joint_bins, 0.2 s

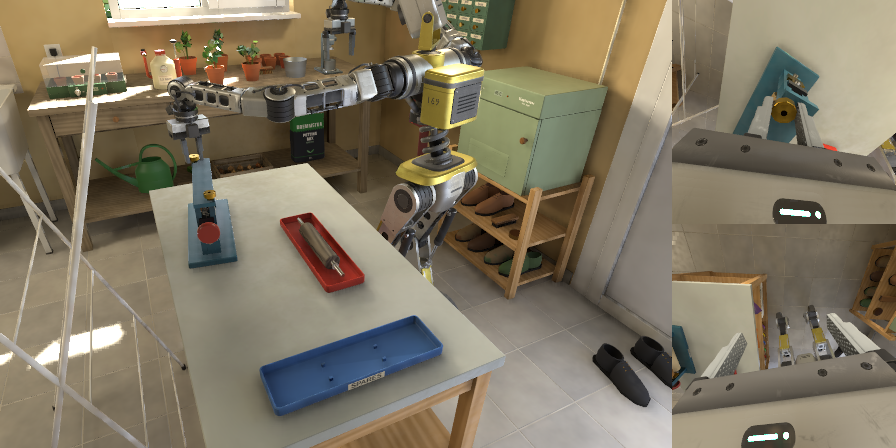R joints 126 3 -100 67 -54 97 -117, 436 31 412, 0 0 -100, 0 -100 0, 110. L joints 63 76 -47 44 74 -97 -40, 357 686 193, 0 0 -100, -10 -100 0, 31. Torso joints 429. Base. Camera -908 1183 720, 66 -56 -51, -65 -76 0

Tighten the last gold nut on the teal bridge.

128 128 128 128 128 128 128 255 128 128 128 128 128 128 128 0 128 128 128 128
